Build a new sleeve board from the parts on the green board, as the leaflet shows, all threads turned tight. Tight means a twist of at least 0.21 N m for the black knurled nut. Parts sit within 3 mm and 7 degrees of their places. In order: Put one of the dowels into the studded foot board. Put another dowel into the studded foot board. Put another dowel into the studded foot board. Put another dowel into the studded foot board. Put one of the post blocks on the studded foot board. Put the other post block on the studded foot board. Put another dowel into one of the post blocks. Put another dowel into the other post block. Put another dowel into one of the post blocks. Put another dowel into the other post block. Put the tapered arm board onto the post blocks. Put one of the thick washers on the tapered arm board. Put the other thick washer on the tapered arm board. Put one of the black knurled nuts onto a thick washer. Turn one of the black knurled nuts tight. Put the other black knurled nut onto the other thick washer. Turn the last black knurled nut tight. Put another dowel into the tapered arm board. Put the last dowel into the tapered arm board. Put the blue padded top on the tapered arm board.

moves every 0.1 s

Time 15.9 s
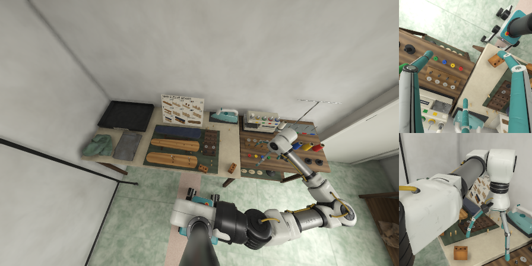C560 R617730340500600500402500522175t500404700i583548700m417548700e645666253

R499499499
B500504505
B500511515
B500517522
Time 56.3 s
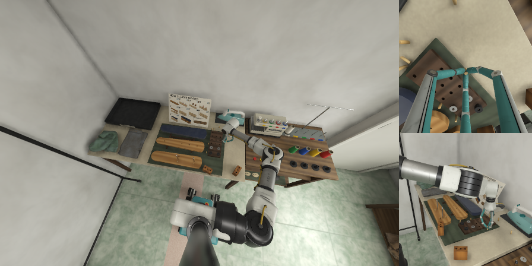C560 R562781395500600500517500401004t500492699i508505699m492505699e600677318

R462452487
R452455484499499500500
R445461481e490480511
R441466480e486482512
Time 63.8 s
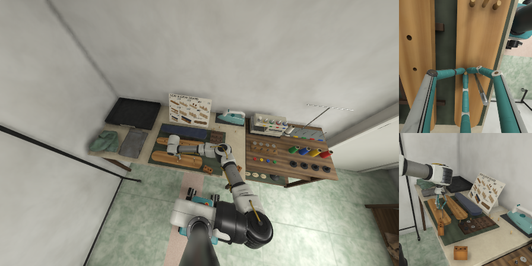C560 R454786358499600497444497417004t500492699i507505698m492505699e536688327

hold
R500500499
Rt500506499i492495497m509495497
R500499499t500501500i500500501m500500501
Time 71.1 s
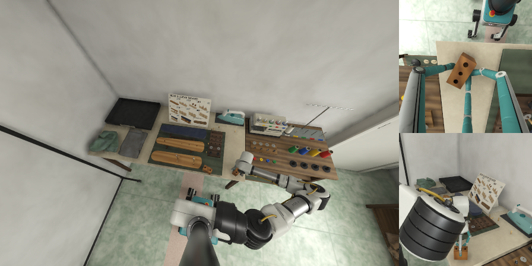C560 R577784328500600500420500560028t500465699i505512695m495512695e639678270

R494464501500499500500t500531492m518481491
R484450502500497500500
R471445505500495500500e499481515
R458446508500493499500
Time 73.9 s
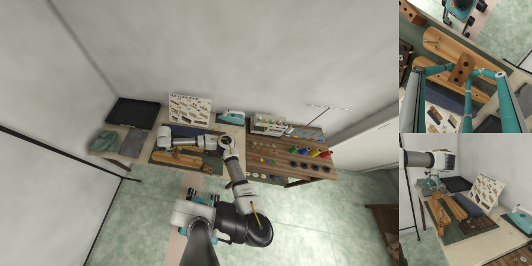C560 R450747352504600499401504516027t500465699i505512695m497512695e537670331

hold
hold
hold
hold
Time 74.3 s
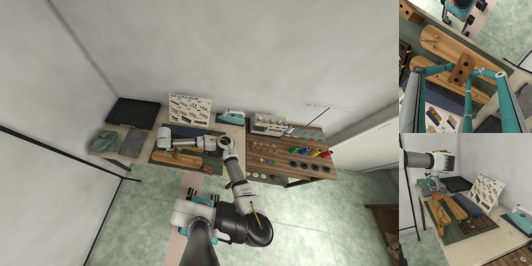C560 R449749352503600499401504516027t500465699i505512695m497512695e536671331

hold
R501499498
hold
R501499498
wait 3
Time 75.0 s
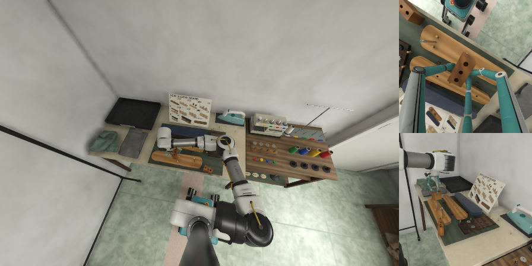C560 R449749352503600499401504516027t500465699i505512695m497512695e536671331

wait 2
R501497498500500499500
R502496498501501499500
R502499498
R501504498
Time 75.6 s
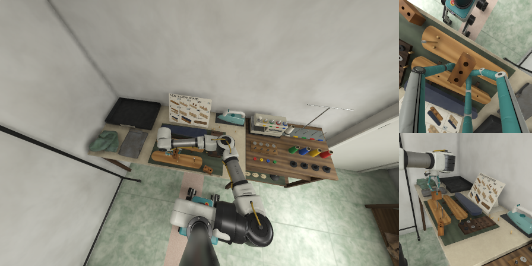C560 R450749352504600500402504517027t500465699i505512695m497512695e537671331

R500508499500500499500e498501499
R500510499e498502499
R500509499e498502499
R500508499
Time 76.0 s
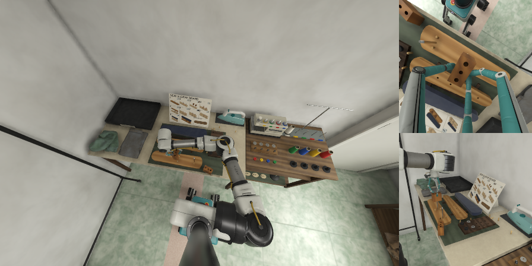C560 R450752352505600500402505517027t500465699i505512695m497512695e536671331

R500505499
hold
hold
hold
R500507499
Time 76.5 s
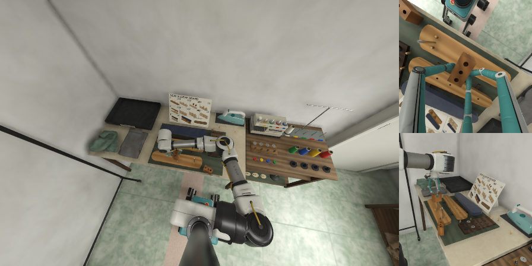C560 R450754352505600500402505517027t500465699i505512695m497512695e536672331

R500515499
R500522499
R500529498
R500533499
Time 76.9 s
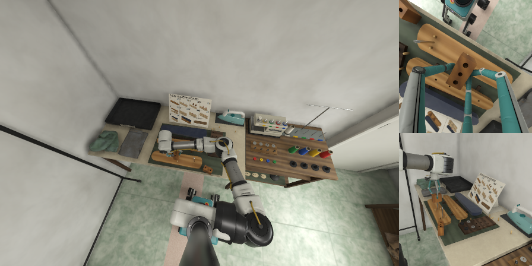C560 R450758353505600500402505517027t500465699i505512695m497512694e534675331

R500534499
R500532499
R500530499
R500524499
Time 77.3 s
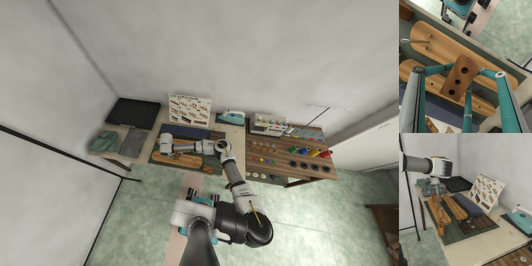C560 R450767353505600500402505517027t500466699i505512695m497512695e533680329

R500516499
R500507499
R500505499
R500503499
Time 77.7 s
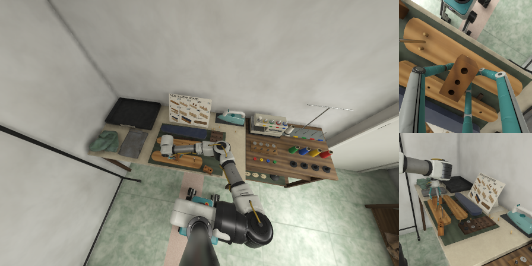C560 R450772352505600500402505517027t500465699i505512695m497512695e534682328

hold
hold
hold
R500508499
R500518499e498507497
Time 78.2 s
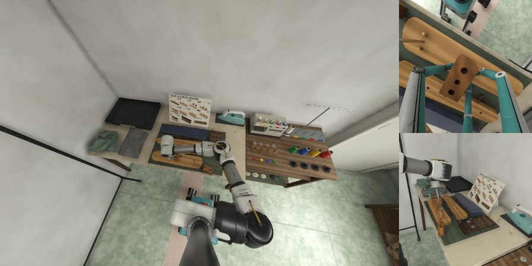C560 R450773352505600500402505517027t500465699i505512695m497512695e534683328

R500526499e496511495
R501526499e496511495
R500519498
R501513498
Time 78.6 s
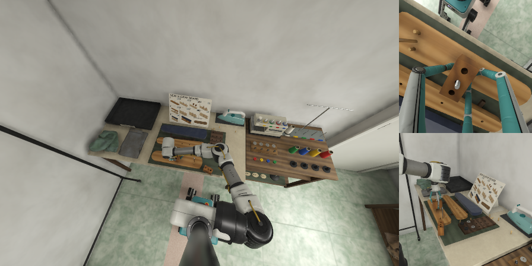C560 R450782352505600499402505517027t500466699i505512695m497512695e532686326

R500507499
R500505499
R500503499
hold
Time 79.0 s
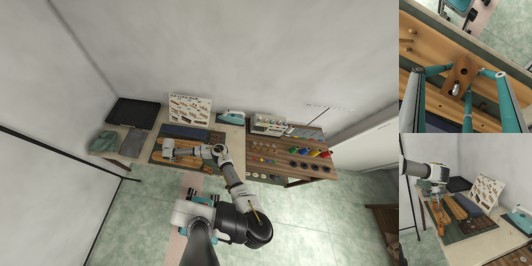C560 R450784352505600500402505517027t500465699i505512695m497512695e531688325

hold
hold
R501502499
R501505499
R501508499
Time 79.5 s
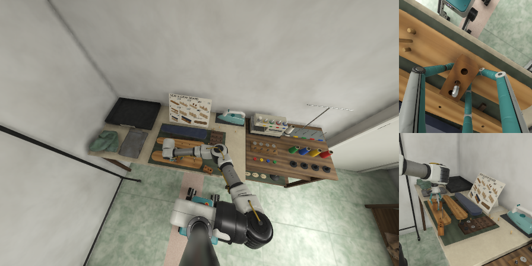C560 R450785352505600500402505517027t500466699i505512695m497512695e531688325

R500508499
hold
R500502499
hold
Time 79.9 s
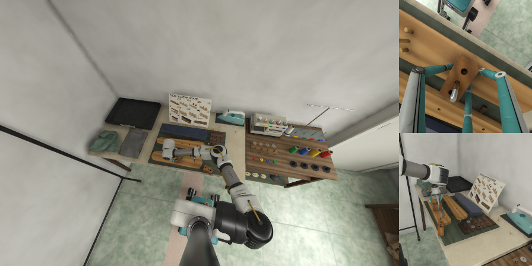C560 R450787352506600500402506517027t500465699i505512695m497512695e530689325

hold
R500500499t500516497i491490496m508490496
R500499499t500500501i500500501m500500501
Rt500499500i501500500m499500500
Rt500498500i501500500m499500500
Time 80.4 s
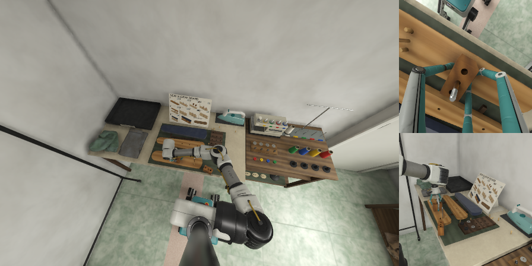C560 R450787352506600500402506517031t500464699i506513696m495513696e530689325

Rt500499499i502500499m499500499
R500498499t500498500i502501500m498501500
R500488499t500491500i515505502m485504502
R500474499t500484500i527509503m471509503
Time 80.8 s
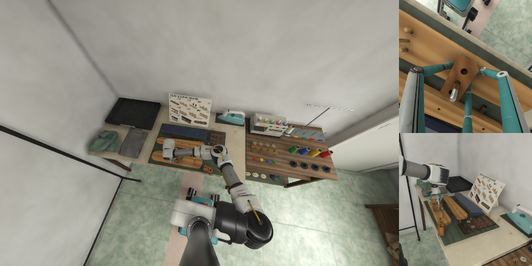C560 R450787352505600500402505517034t500461699i508514695m494514695e531689325

R500457499t500489500i525507503m474507503
R500444499t500497501i516504502m483504502e510471512
R500436499t500504501e509465513
R503433498500498500500t500505500
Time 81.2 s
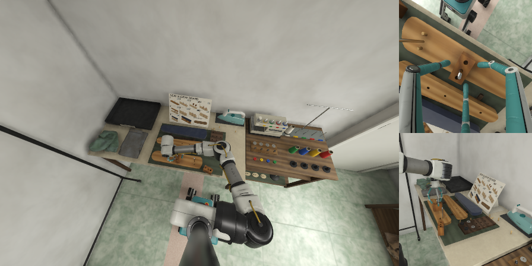C560 R450770352505600500402505517075t500450700i535522699m465521699e534680329

R514438493499489501500t500505500i501500500m499500500
R528447487499480501500t500504500m499500500
R545463481499473501500t500504500
R555477477499471501500
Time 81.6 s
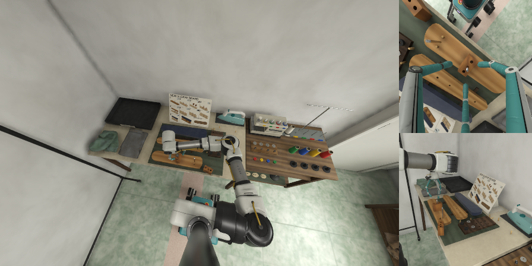C560 R458752349503600501400503499072t500456700i536522699m464521699e546671333

R562491474499470501500
R563499473499470501500
R563506472499470501500e565495492
R562510473499470500500e564496488
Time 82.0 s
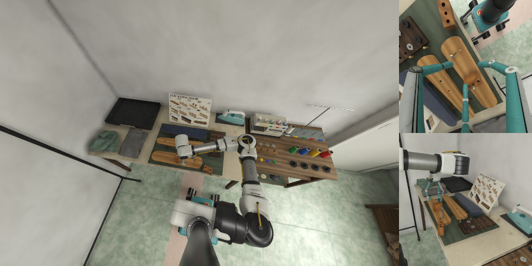C560 R478750341501600501407502464072t500457699i536522699m464521699e568669332

R561514473499470500500
R560517473499470500500
R559521474499470501500
R557524475500470501500
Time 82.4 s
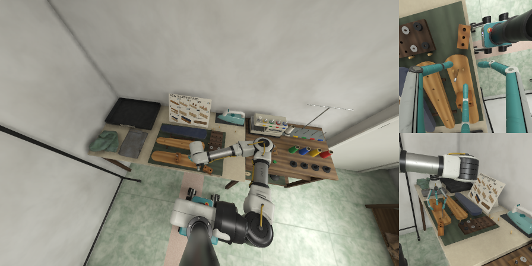C560 R499756332500600501425501434072t500457699i536522699m464521699e589669326

R553529477500470501500
R546533479500472501500
R531534485500480500500
R516531491500489500500
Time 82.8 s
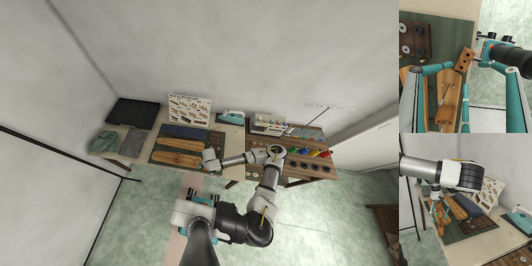C560 R515766326498600501449500414072t500457699i536522699m464521699e604672317

R504520497500495499500
R500510499
hold
hold
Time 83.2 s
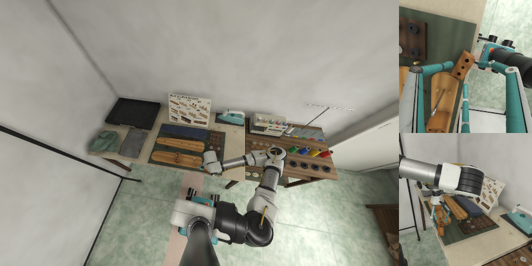C560 R516772325499600501453500412072t500457699i536522699m464521699e604675316

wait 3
R498499500
R497499500
hold
hold
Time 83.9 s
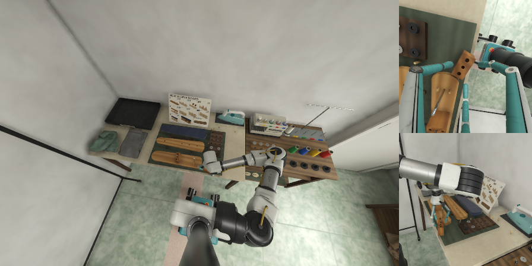C560 R516772325499600501453500412072t500457699i536522699m464521699e604675316

hold
hold
R499506499t500501500i499499500m502499500
R499513499500501499500t500507499i492494499m509495499
R498519499t500502500i498498500m502499500
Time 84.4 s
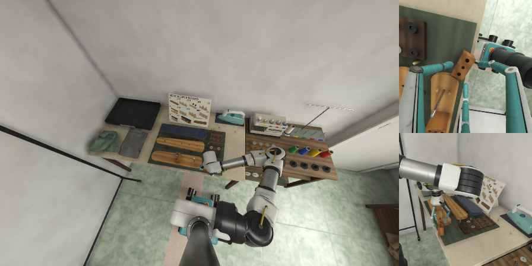C560 R516774325499600501453500412067t500459699i534520699m466520699e604676316

R498520500t500506499i493496499m506496499
R498520499t500499501i503502501m497502501
R499518499
R499512499
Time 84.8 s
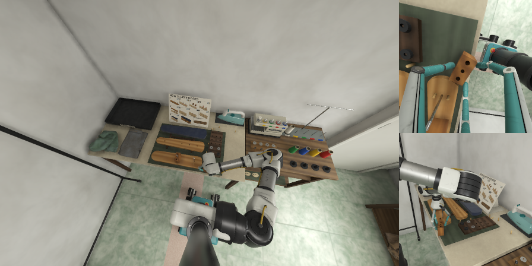C560 R516780325499600501452500412063t500462700i533519700m468519700e602680316

Rt500499500m498501500
hold
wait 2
Rt500503500i497498500m503498500
Rt500505500i495497500m504497500
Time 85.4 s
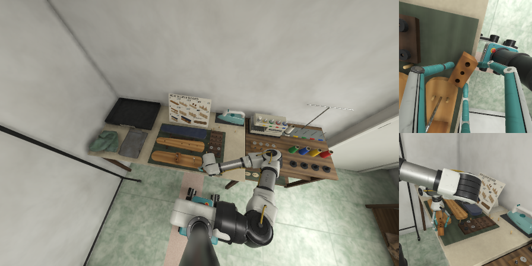C560 R516782325499600501452500412065t500461700i534519700m466520700e602681316

Rt500505500m504497500
Rt500505500i495497500m505497500
Rt500505500i495497500m505497500
Rt500501500i495497500m505497500
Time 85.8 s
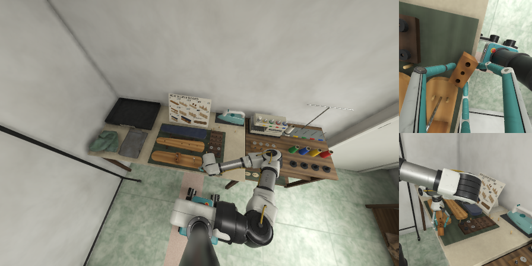C560 R516782325499600501452500412053t500466700i528516700m472517700e602681316

Ri500500499m505497500
Rt500500499m505496499
Rm505496499
Rt500512497i487491497m511492496
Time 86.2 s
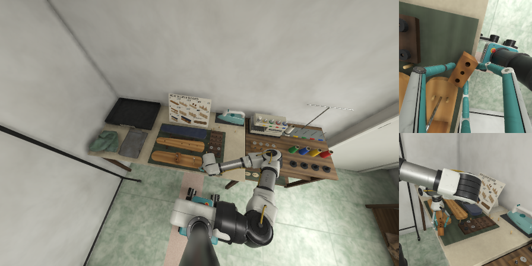C560 R516782325499600501452500412051t500465699i527517699m476515700e602681316

Rt500523495i473484492m523486492
Rt500532491i465479487m531480487
R499497499t500532490i477480490m524479489
R499486499500501500500t500533490i483480491m518480490
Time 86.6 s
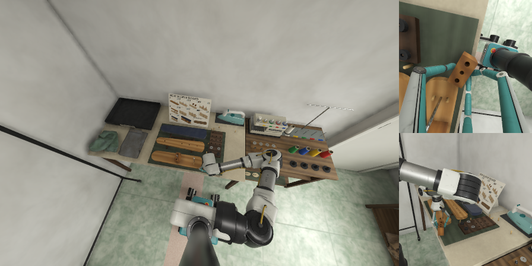C560 R516782325499600501452500412029t500467699i505513695m494513695e602681316

R498473500500504500500t500532491i490479493m512479492e504482503
R495457503500515499500i490478493m511478492
R491446505500527499500
R483441510500535498500i491477493m510477493
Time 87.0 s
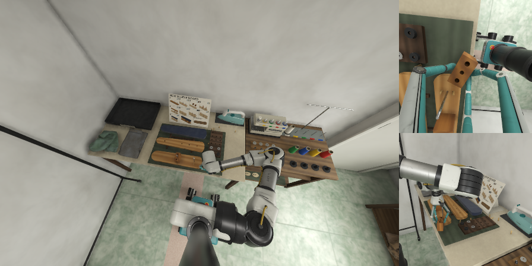C560 R515771326500600501440501420029t500467699i505513695m494513695e603675317

R476442514500539498500
R468447520500540498500i492476493m509476493
R462453524500541499500
R457460528500541499500i484481491m516481490
